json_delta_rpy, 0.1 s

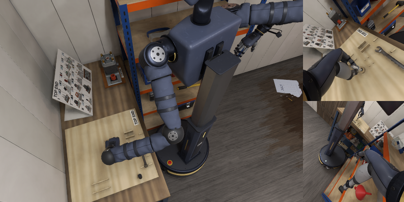R 17 -467 242, 0 0 -100, 13 99 0, 96, tips 15 -12 123, 21 106 124, 4 106 125, -13 107 122, -28 104 102. L 20 522 80, 0 0 -100, -90 44 0, 1, tips 15 -34 124, 16 -56 125, 7 -45 63, -10 -42 56, -22 -42 51. Base. Camera -417 558 1135, 47 -30 -83, -58 -81 -4

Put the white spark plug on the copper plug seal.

{"left": {"position": {"x": 0.1, "y": 0.1, "z": 1.8}, "grip": 0.00}}
